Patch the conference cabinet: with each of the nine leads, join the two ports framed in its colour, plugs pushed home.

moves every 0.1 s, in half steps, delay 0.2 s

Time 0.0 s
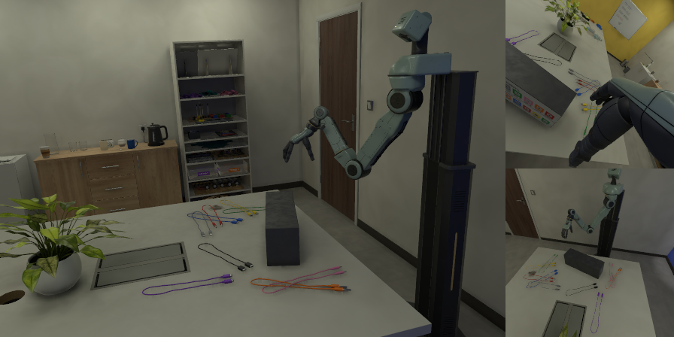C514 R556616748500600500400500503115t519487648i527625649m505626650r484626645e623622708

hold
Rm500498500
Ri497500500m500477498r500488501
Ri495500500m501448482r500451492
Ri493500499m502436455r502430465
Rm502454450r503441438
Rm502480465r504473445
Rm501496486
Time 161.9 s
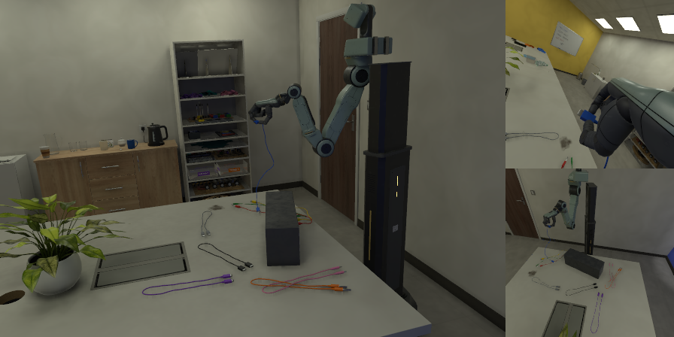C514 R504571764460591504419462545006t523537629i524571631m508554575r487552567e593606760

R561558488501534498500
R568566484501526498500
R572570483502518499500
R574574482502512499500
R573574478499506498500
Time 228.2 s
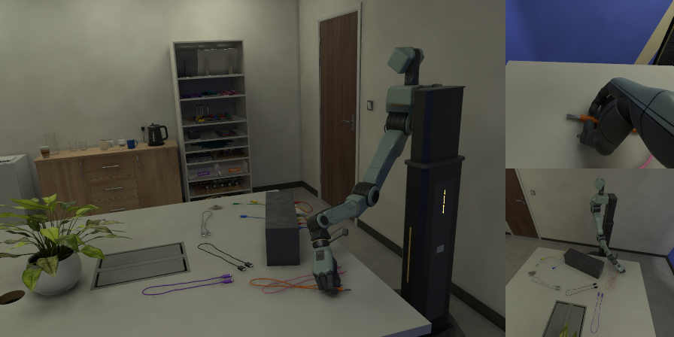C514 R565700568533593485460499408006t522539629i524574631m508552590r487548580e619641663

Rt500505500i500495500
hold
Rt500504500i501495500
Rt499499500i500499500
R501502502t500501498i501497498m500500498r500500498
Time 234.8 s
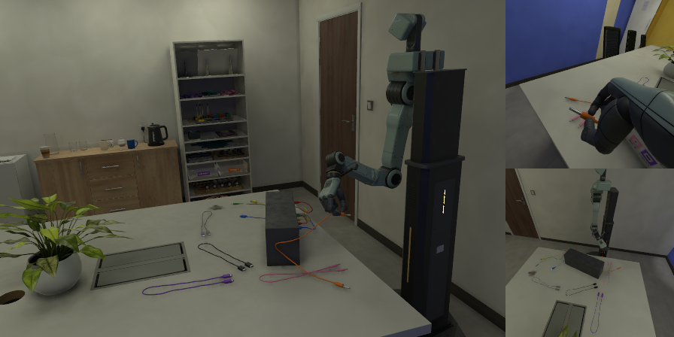C514 R583652633526590466421499439000t522542629i524569631m508554576r486552567e664635707

R496514530500536500500
R496514528500536500500t501507496i502492495
R494514529501536502500t501506497i501493496
R494514529501536502500
R496514528500536500500
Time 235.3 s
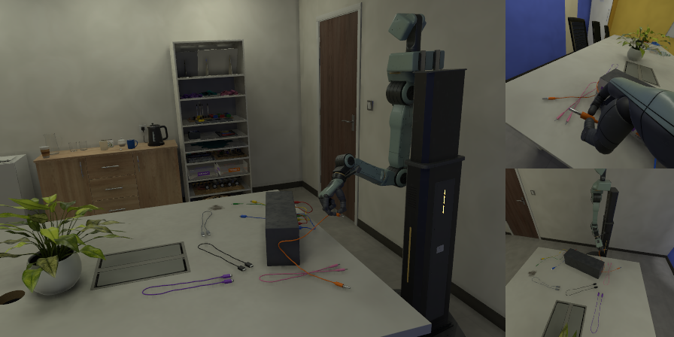C514 R580657642511590458404500473000t522542629i525569631m508554576r486552567e676636712

R495516526502536499500t501508497i502492496
R493516527502536499500
R493516527500536500500t501508496
R493516527500536500500t501506497i501493496
R495518526500536500500
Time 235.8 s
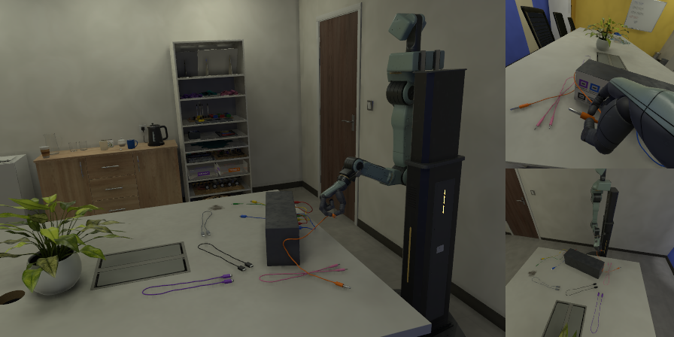C514 R578660649498590457400500505000t522542629i525569631m508554576r486552567e683636716

R495518525500536500500
R493518525502536499500
R491518526502538499500t501507497
R491516526500538500500t501508496i501491495
R493518525500536500500t501510495i501490494
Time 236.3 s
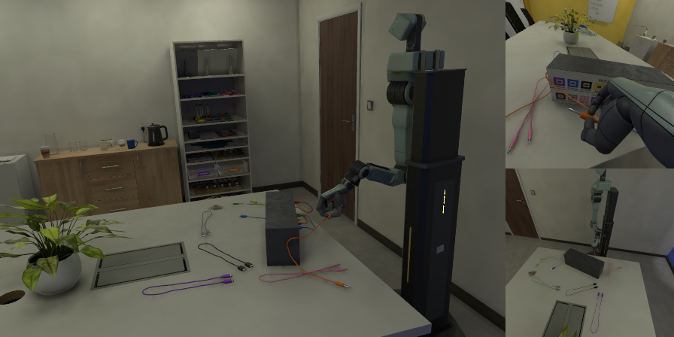C514 R576665657484590460408500539000t523542629i525569631m508554576r486552567e684635718

R492518523502536499500t502511494i502489493
R492518523502536499500t502508496i502492495
R490518522500536500500i502491495
R490520522500536500500t501506497i501494496
R492520521502536499500
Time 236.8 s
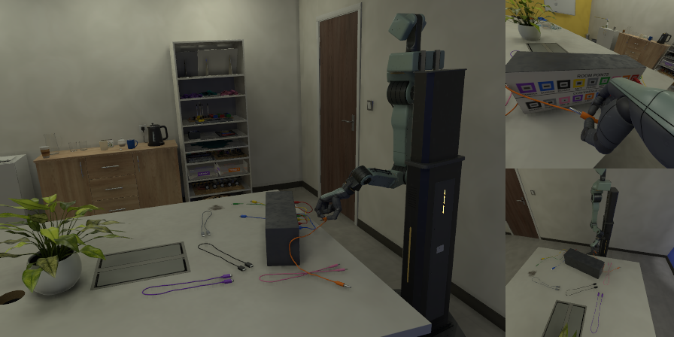C514 R573670664471590468427500568000t523542629i525569631m508554576r486552567e681636716

R492522521502536499500
R489522520500536500500t500507497i501493496
R489522520499536498500t500506497i501494497
R487522519501538498500t500507497i501493497
R486524517502538499500t501506497i501494497
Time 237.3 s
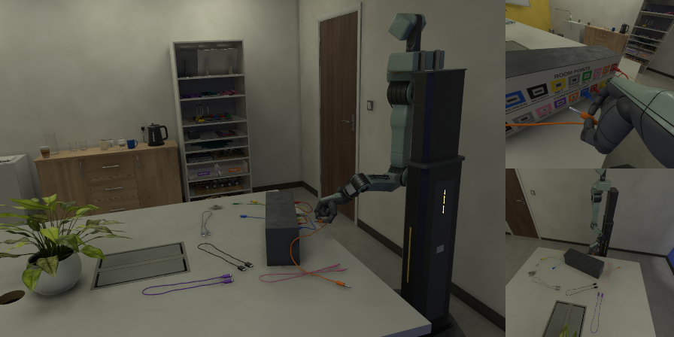C514 R569677671461590481458501591000t523542629i524569631m508554576r486552567e673636711

R486526517504536499500t501507497i501493496
R484528517503536497500t501508496i502491495
R481530514505534494500t501510495i502490494
R479534513506530492500t501511495i502489494
R481532512507526494500t501513494i502488493
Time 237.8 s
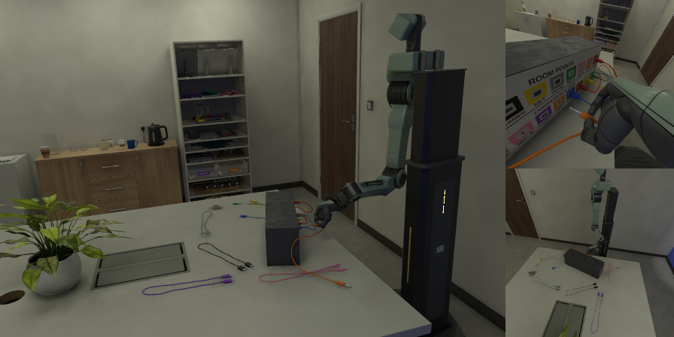C514 R565685676459591498492499600000t523542629i524569631m508554576r486552567e662635701

R486524508507520494500i503487492
R491516505505512494500
R495508504501506498500i502488493
R497504503t501508496i500491495
Rt501505497i500494496
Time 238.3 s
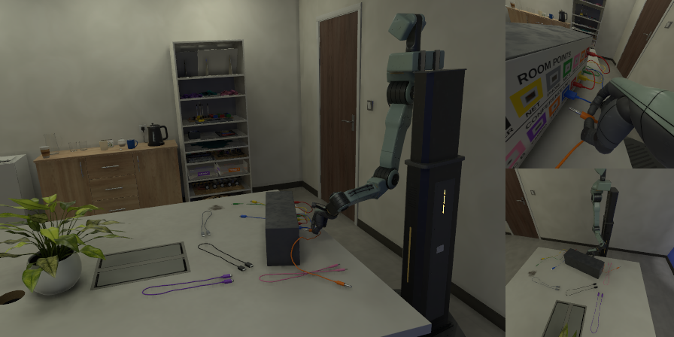C514 R562691679464593509508494599000t523543629i526569631m508554576r486552567e652632694

R500500500502500499500
hold
Ri501494497
hold
hold
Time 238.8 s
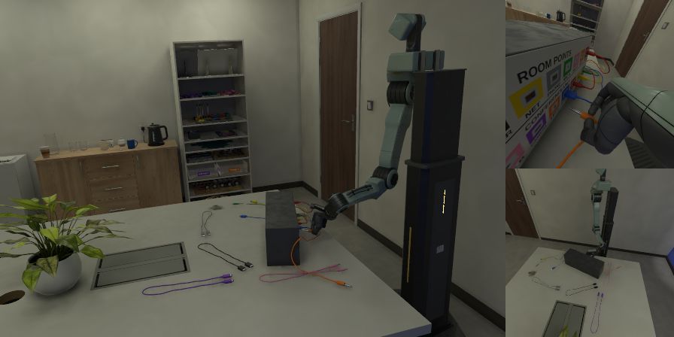C514 R561691679464593510509493599000t523542629i524568630m508554576r486552567e651632694

hold
R496500499499498498500
R491498498498494494500
R487498500499490490500
R484498501499488490500
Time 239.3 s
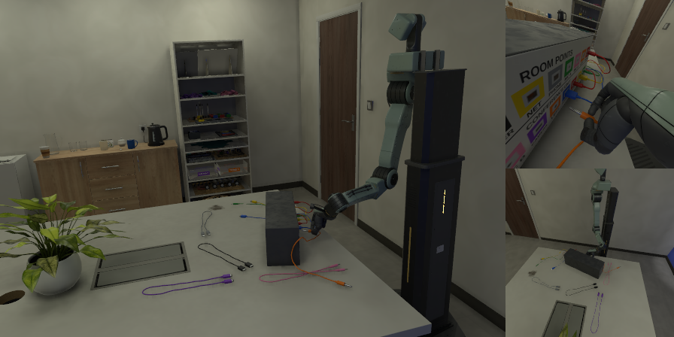C514 R560691679467594508505494600000t523542629i524568631m508554576r486552567e651632694

R480500502500492492500
R480500502501496496500
R484500501
R489498499
hold
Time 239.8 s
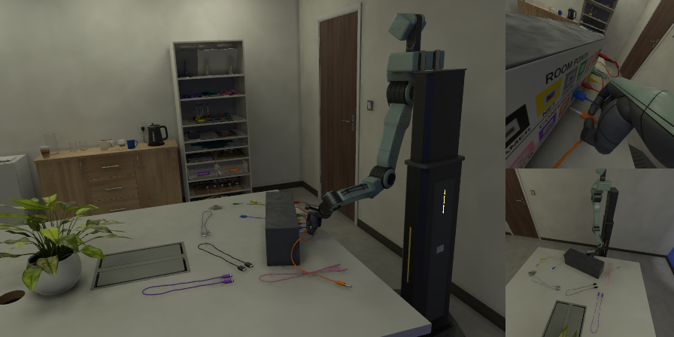C514 R555691679472596506500493600000t523542629i524568631m508554576r486552567e647631693

hold
hold
R500502500499502498500
R498502501499506498500
R496500501499506498500
R494500502499504498500
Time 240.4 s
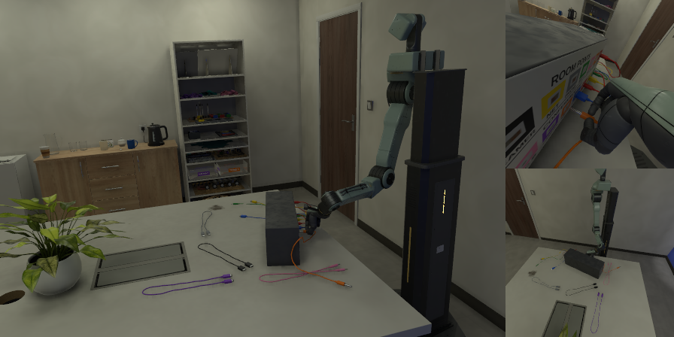C514 R555691679472596506501494600000t523542629i524568631m508554576r486552567e646630692

R494500500
R494498500
R494498500
R494500500
R492500500
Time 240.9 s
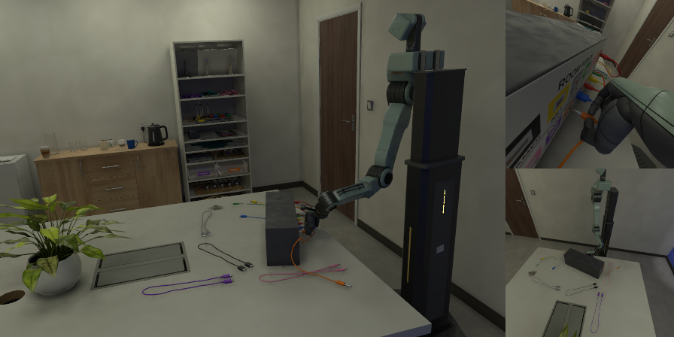C514 R554691679473596507503494600000t523542629i524568631m508554576r486552567e643629691

R492500502
R496500501
hold
hold
R496500499t501508497i502493496
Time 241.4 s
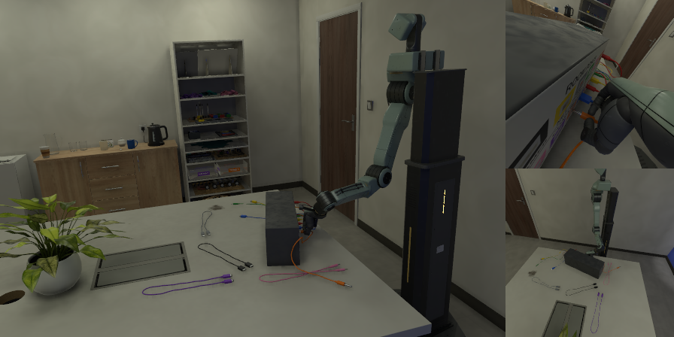C514 R552691679473596507503494600000t523542629i524568631m508554576r486552567e642629690

R492500500t501512495i502489494m500500501r500500501
R490500501498502501500t501514493i502487492
R489498499498504501500t502515492i503485491
R487498500t503518491i504482489m500500499
R485500500500502500500t504521489i505480487r500500499
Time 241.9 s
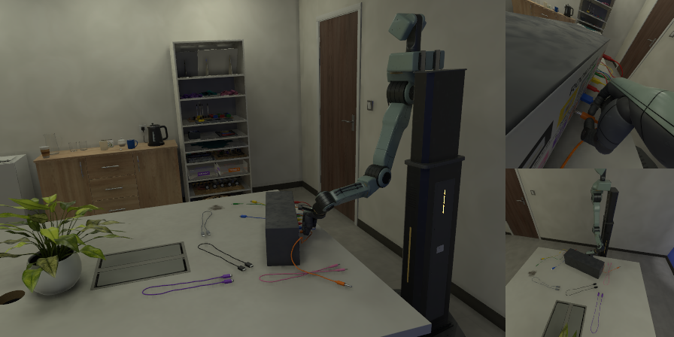C514 R551691679473596507505494600000t522542629i524569631m508554577r486552568e641628690

R488500501500504500500t504523486i505478484
R488500501498504501500t504526484i506476482
R488500501t505528482i506473480
R486498502
R484498501
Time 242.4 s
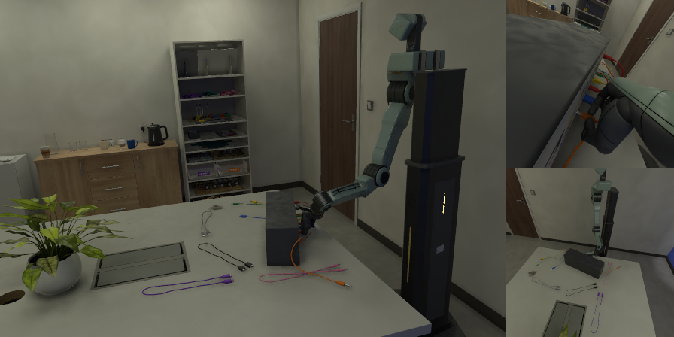C514 R549691679473596507507495600000t522543629i524569631m508554576r486552567e638627689

R482500501i506474479
R482500501
R482500501
R482498501
R484498501
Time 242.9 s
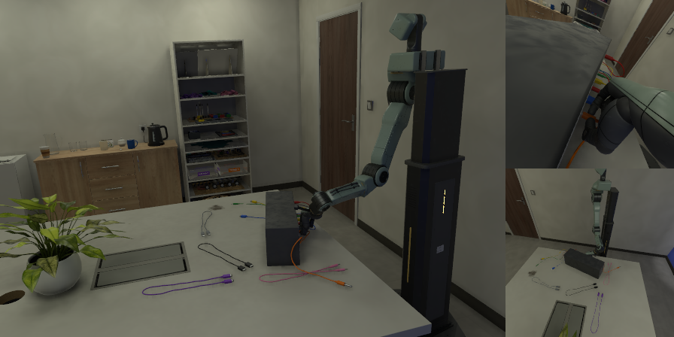C514 R547691679473596507507495600000t521543628i525568631m508554576r486552567e637626688

R484500501
R484500503
R486498502
hold
hold
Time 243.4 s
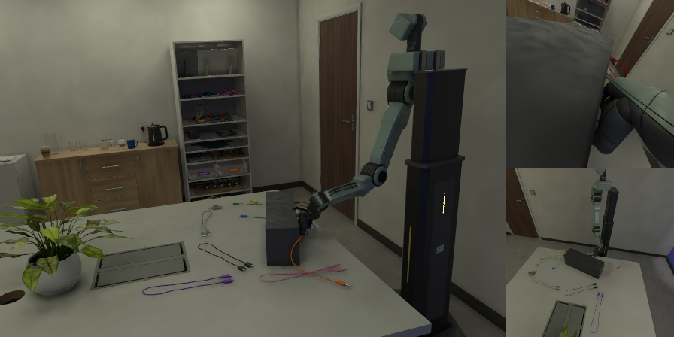C514 R546691679473596507507495600000t521543628i524568631m508554576r486552567e635625688

R484498503
R482498501
hold
R484498501
R490498501
R498498501t505521487i505479486
R500498500t501508496i501492496
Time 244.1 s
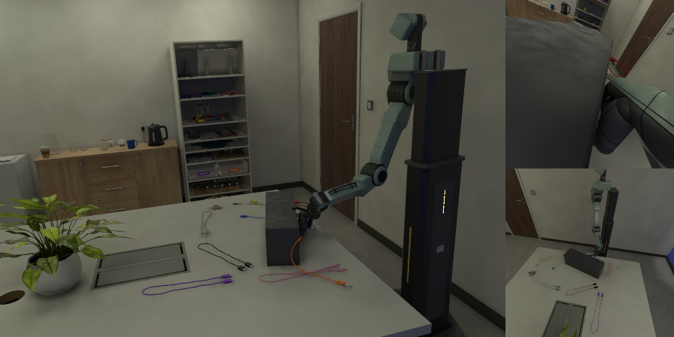C514 R546691679473596507507495600000t521543628i524568631m508554576r486552567e635625688

R499498498t499500500i500501500
R503488497t500499500
R508474493t500499500i500501500
R519452488t500499500
R526432482500498500500t500497500i499504500m500499503r500499502
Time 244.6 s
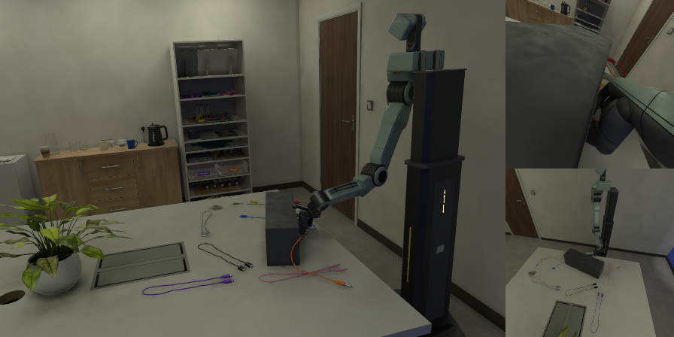C514 R547687678473596507507495600001t521542628i524570631m508554576r486552567e637626688

R521420473500492500500t501496500i499505499m500498508r500499506
R513416461500482500500m500498509r500499506
R507432452500474500500m500499508r500499507
R505452446500468500500t501499500m500500506r500499506
R503464447501464502500t501496500i500503500r500498505
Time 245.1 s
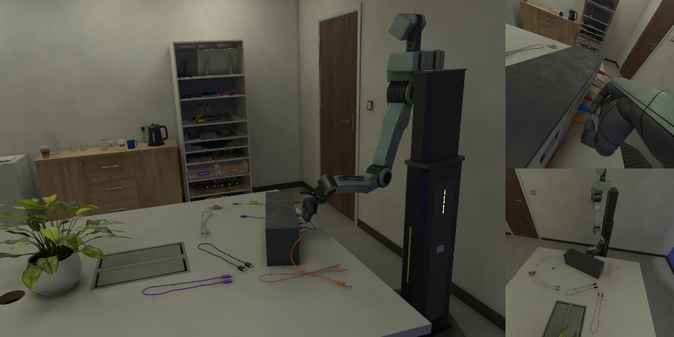C514 R551667667472596502491496600006t521538628i524575631m508552586r487550575e642628687

R502470449501462502500t500495500i499505500r500499503
R503476453498462501500t500495500m500501501
R501478456498464501500r500500501
R500478458498464501500i500501500
R501478460498464501500
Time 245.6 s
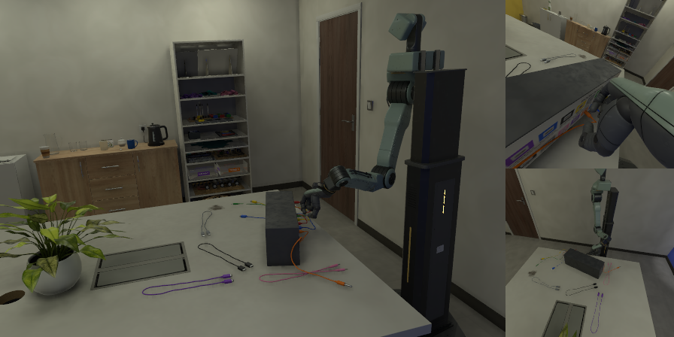C514 R552660655472596492460496592014t522533628i523580631m508552589r487548579e647629687

R501478462499464502500
R501478462497464503500
R502480464496464501500
R500482465498464501500
R500484465498462501500
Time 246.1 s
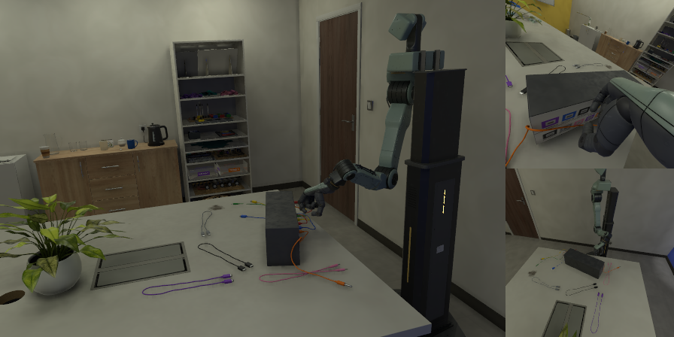C514 R552654643476595482431497572015t522532628i523580631m508553589r487548580e650631689

R500486465498462501500
R500486466498464501500
R500488466498464501500
R500490466498464501500
R500490466496464501500
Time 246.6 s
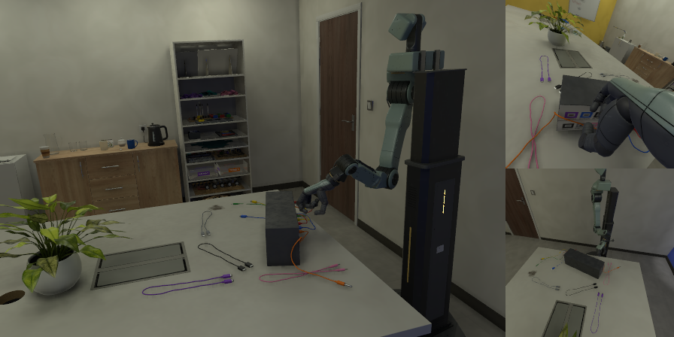C514 R552650633484595474410497543015t522532628i523580631m508553589r487548580e651631691

R500490466496464499500
R500492466498464499500
R500494465498464501500
R500496465498464501500
R500496465498464499500
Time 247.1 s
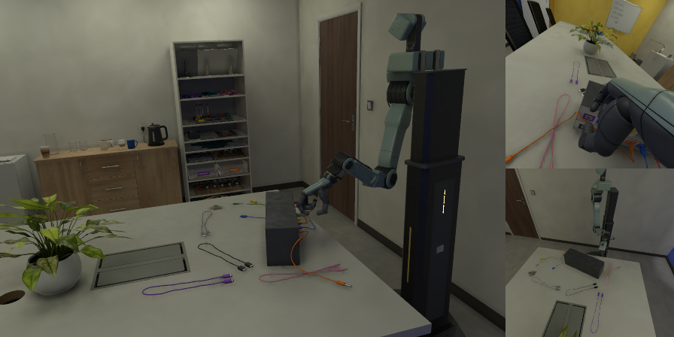C514 R553648623495595468400497510015t522532628i523580631m508553589r487548580e649631691

R500496465498464499500
R500496465498464499500
R500498465498464499500
R499500463498464501500
R499502463498464501500
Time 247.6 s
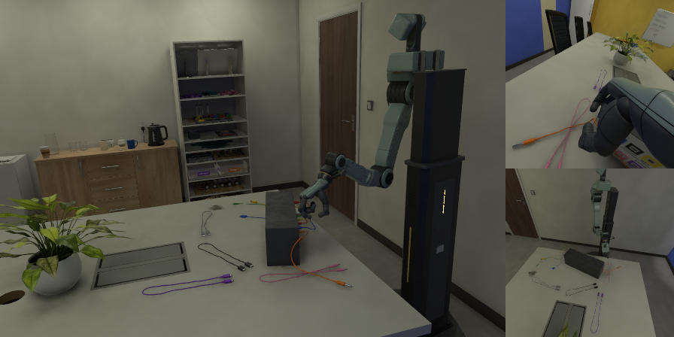C514 R554647613507594467403498474015t522532628i523580631m508553589r487548580e643628689

R501504460499464498500
R501504460499464498500
R500506458498464499500
R500508458498464499500
R501510456499464498500
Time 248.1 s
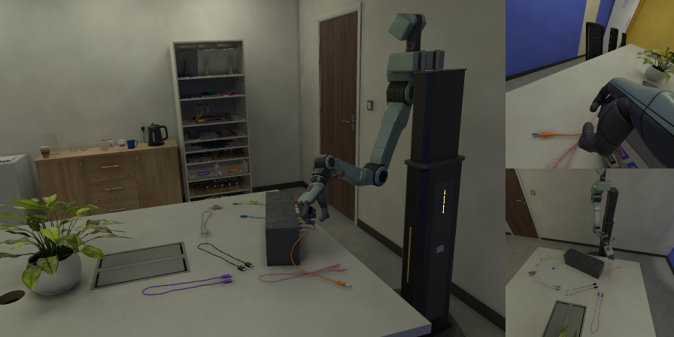C514 R554648600520594472420499439015t522532628i523580631m508553589r487548580e634624684

R500512452499464498500
R501514448499464498500
R501518446499466498500
R501522446498468501500
R501526448498472501500
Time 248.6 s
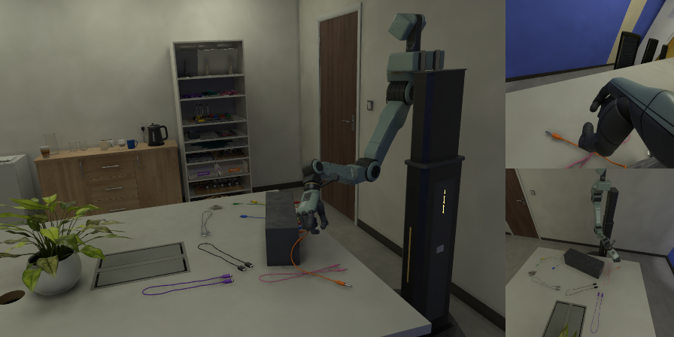C514 R555652588529593480443500418015t522532628i523580631m508553589r487548580e622614675

R503522460500480500500
R502516472500488500500
hold
R499502498
hold
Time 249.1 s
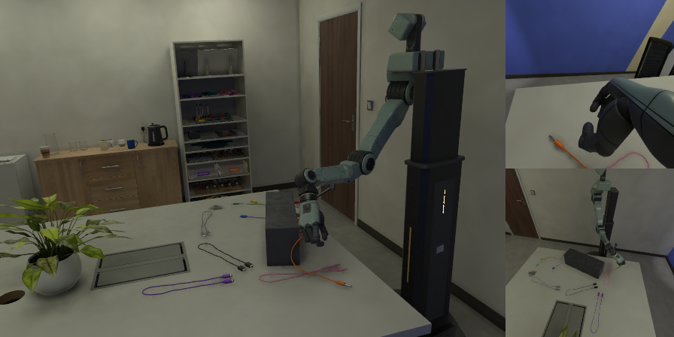C514 R555657579533593485458500409015t522532628i523580631m508553589r487548580e614604668

hold
hold
R500508500e500508500
R500520500e500520500
R502532501e500534500
R500542500e500538500
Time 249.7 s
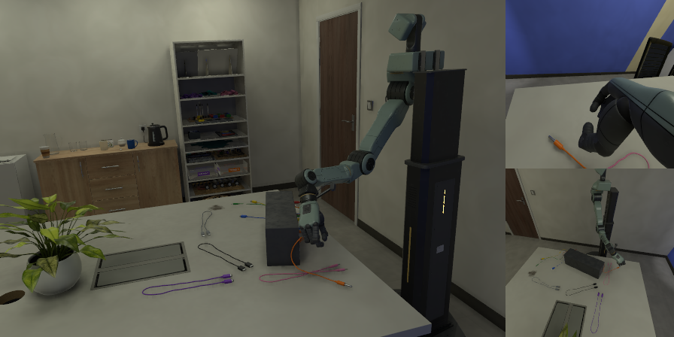C514 R555659579532593484458499409015t522532628i523580631m508553589r487548580e615606668

R500550500e500540500
R500544500e500540500
R500540500e500540500
R500538500e500540500
R500540500e500540500
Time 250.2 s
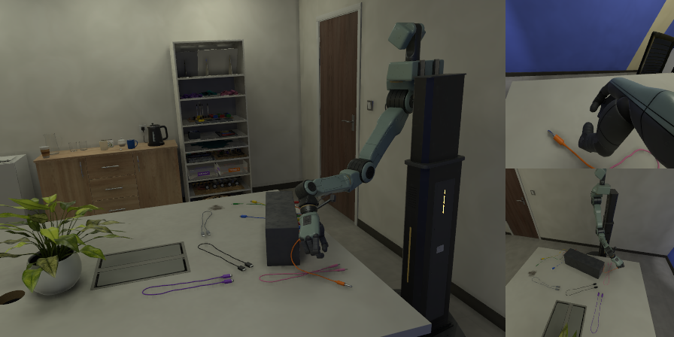C514 R555672579532593484458500409015t522532628i523580631m508553589r487548580e615617668

R500540500e500540500
R500540500e500540500
R500538500e500540500
R501538502e500540500
R501536502e500540500
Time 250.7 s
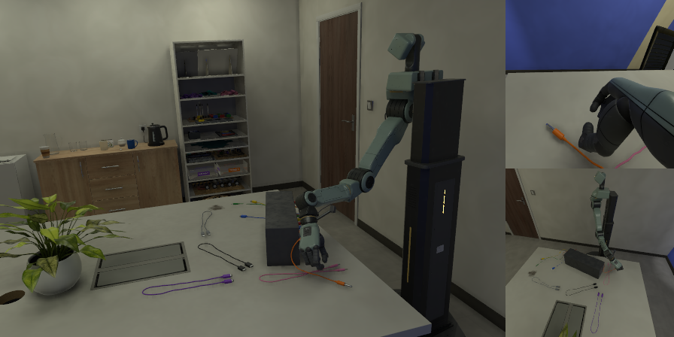C514 R555682579532593484458499409015t522532628i523580631m508553589r487548580e615629668

R500530500e500540500
R500516500e500530500
hold
hold
hold
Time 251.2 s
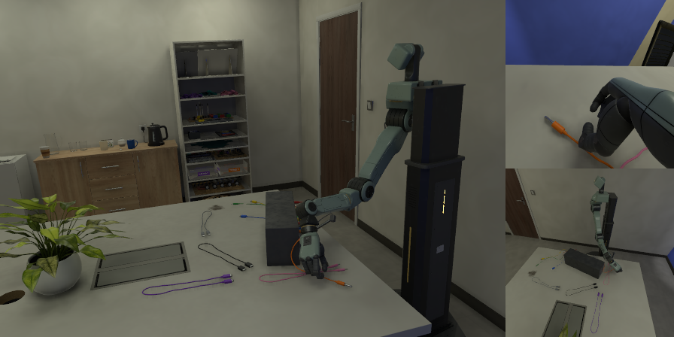C514 R555689579532593484458499409015t522532628i523580631m508553589r487548580e615637668

hold
R510504499500502500500t500501500i500498500
R523508499500506500500t500502500i500498499
R532512503500512500500t501508498i501492497m500500498r500500498
R538514503500520500500t500502500i500499500m500500501r500500501
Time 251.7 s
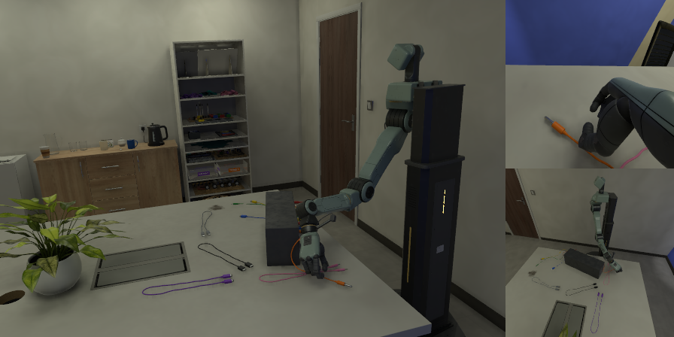C514 R557690579532593484456500410014t522533628i523579631m508553589r487548580e617639669

R544516501500526500500t501505498i501495498m500500499r500500499
R545518503500526500500t500498501i500503501m500500501r500500501
R540526503500516500500t500498501
R534534500500508500500i499503502
R519534501
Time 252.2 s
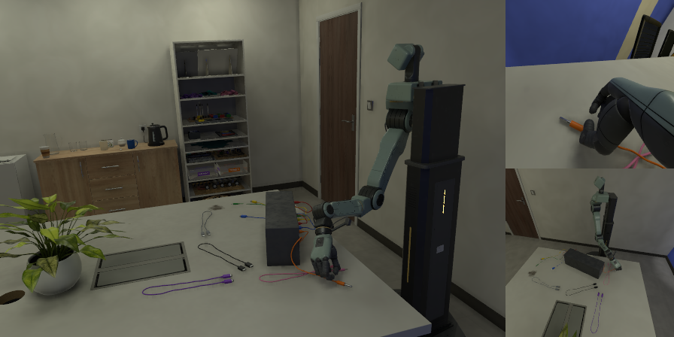C514 R568695579528593478439499421009t523537628i524577630m508553589r487548580e632652675

R506528500
R500514500
hold
hold
hold
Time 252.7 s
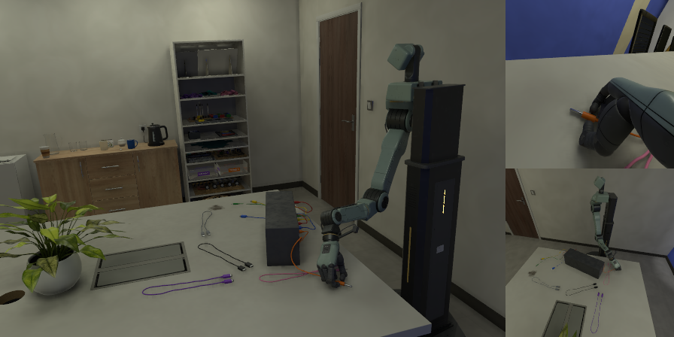C514 R571701579528593477438499422011t522535628i523578631m508553589r487548580e635653676

R500500500
R500502500
R500504500
R500504500
Rt500503500i501496500
Rt500505500i501495500
R500504500i501495500
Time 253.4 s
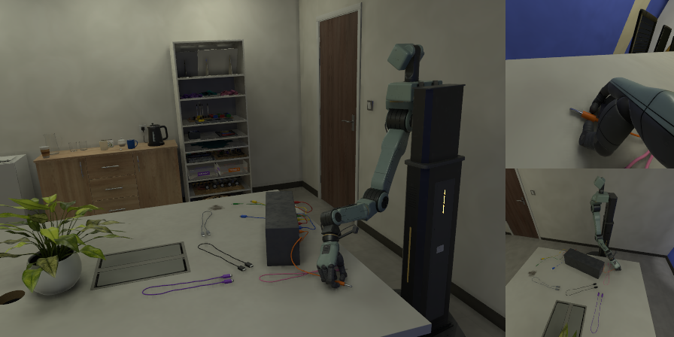C514 R571701579528593477438499422010t523536628i523577631m508553589r487548580e634653676

Ri500495500
Ri500495500
Ri500495500
Rt499498500i500499499
Rt500501499i501497498m500500498r500500498
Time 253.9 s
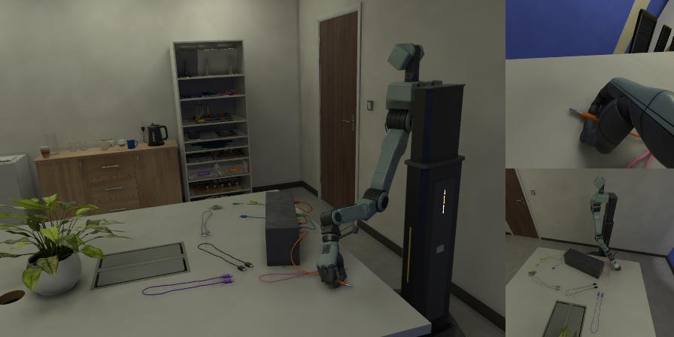C514 R571701579528593477438499422002t523540628i524569631m508553589r487548580e634653676

Rt500505498i501495497m500500496r500500496
Rt500505498i501494497
Rt500507498i501493497m500500496r500500496
Rm500500496r500500497
Ri501494498m500500496r500500497
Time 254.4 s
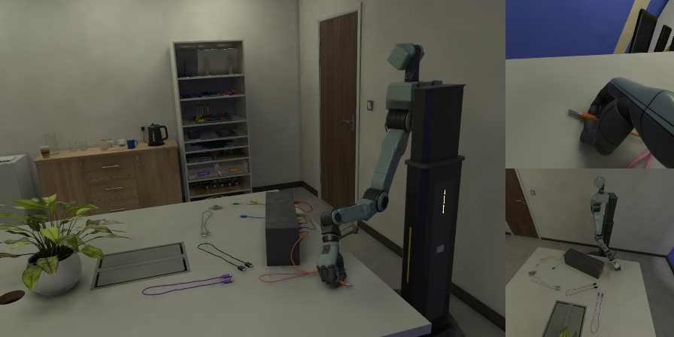C514 R571702579528593477438499422001t523540627i525568630m508553585r487548575e634653676

Rm500500496r500501497
Rm500500496r500501497
hold
R500500500t501510496i502491495m500501497r500501497
R500498500t501512495i502489494
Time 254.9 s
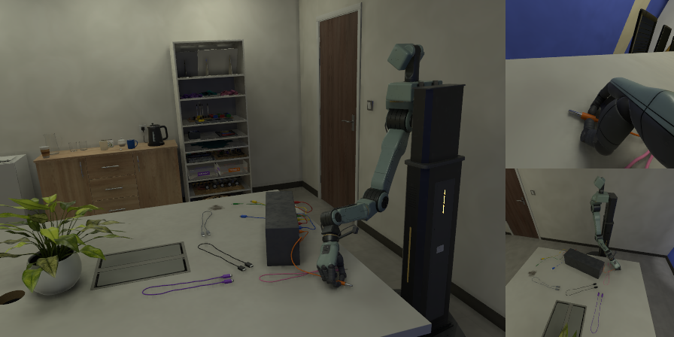C514 R571701579528593477438499422001t523541628i525567630m508553578r487549571e634653676

R500496500i502489495m500501498r500501498
Rt501507497i501493497r500501498
Rt501506498i501494498r500502499
hold
Rt501506498i501494497
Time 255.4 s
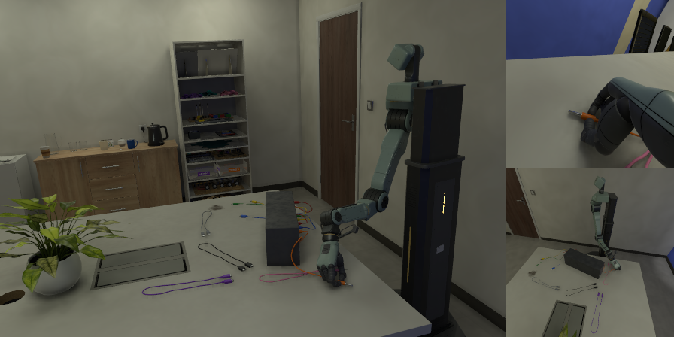C514 R571701579528593477438499422001t522541628i524567631m508554576r486551568e634653676

R500496500
R500486500e500486500
R500472500e500470500
R500458500e500460500
R502450499e500458500
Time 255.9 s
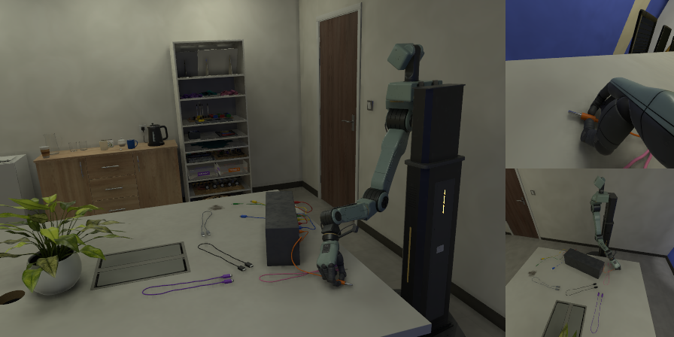C514 R571699579528593477438499422001t522541628i524568631m508554576r487552567e634650676

R500448500e500458500
R500454500e498458501
R500458500e498458501
R500460500e500458500
R501460502e500460500
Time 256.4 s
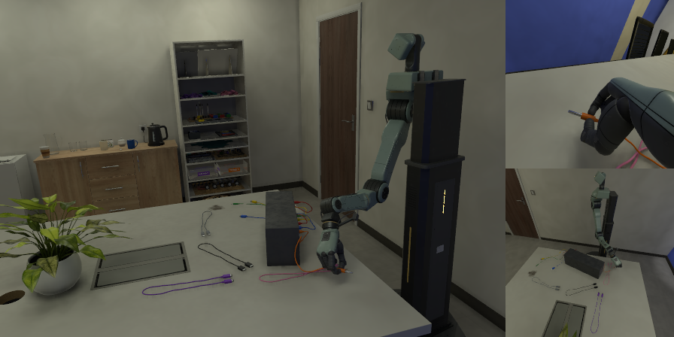C514 R571686579528593477438499422001t522541628i524568631m508554576r487552567e634638676

R501462502e500460500
R500460500e500460500
R500460500e500460500
R500468500e500460500
R502484499e500470500
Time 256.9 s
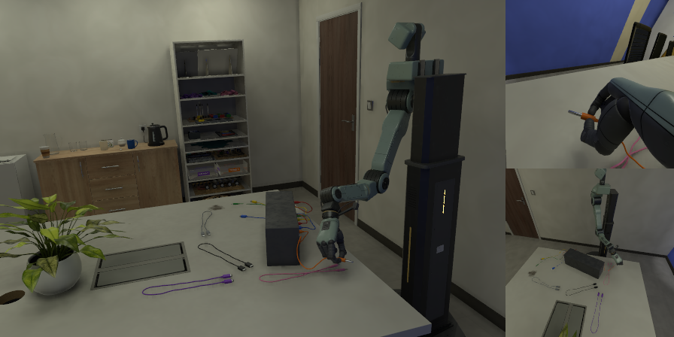C514 R571674579528593477438499422001t522541628i524568631m508554576r487552567e634627676

hold
R500500500
hold
hold
hold
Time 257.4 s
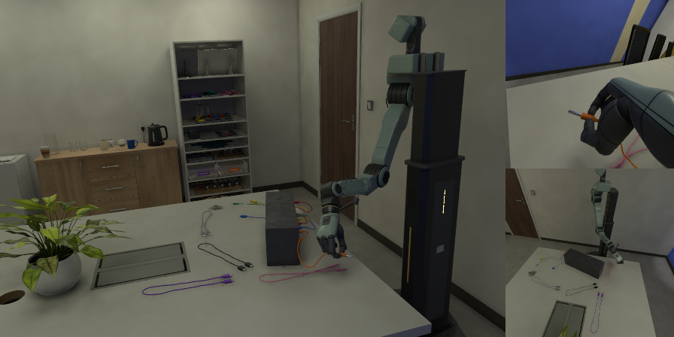C514 R571671579528593477438500422001t522541628i524568631m508554576r487552567e634623676

R504488507
R508474514
R514452525
R519436536t502507497
R523424549t502508497i501492496
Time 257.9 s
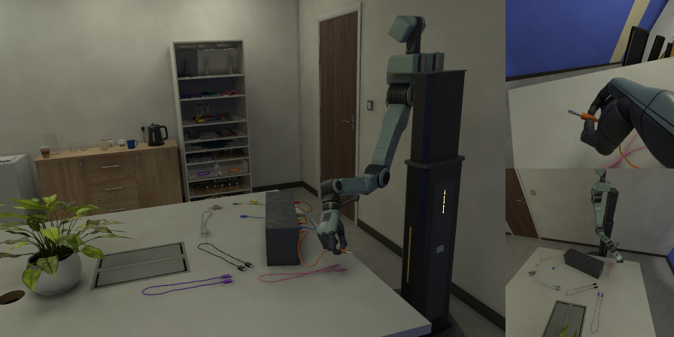C514 R572665582527593477438499422001t522541628i524568631m508554576r487552567e636625678

R528418559t502510496i502491495
R530418564t502511495i502490494
R531424570501500496500t502512494i502489493
R531428576499502496500t502513494i502487493
R530432579498504494500
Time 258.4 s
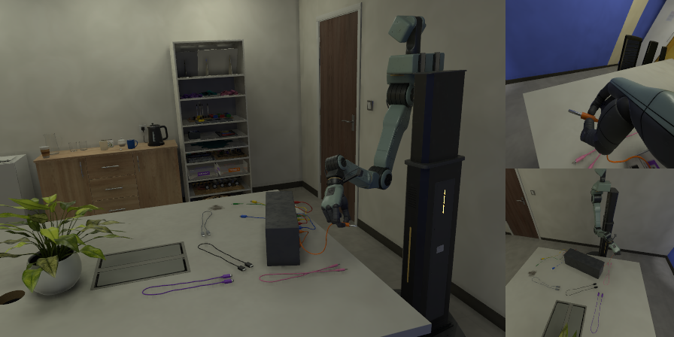C514 R581642601527593476437499423000t523541628i525567631m508554576r487552567e641630686

R530436581495510491500
R526438582493516490500
R522448575487520485500
R517458566482524482500
R513468557480524481500
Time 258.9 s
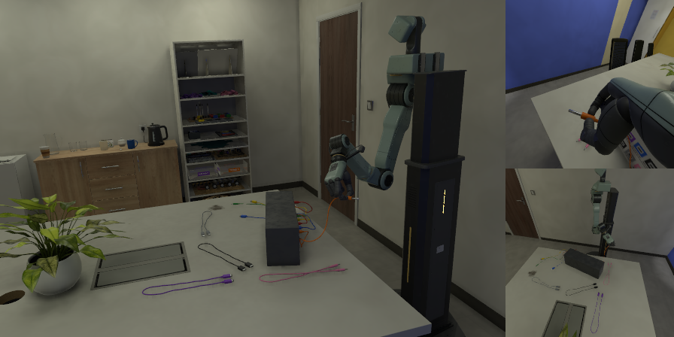C514 R587626620530589465427498431000t523541628i524567631m508554576r487552567e647633696

R511472551480522481500
R511472559478520482500
R513470573478518483500
R514470588483516486500
R512472597486512489500
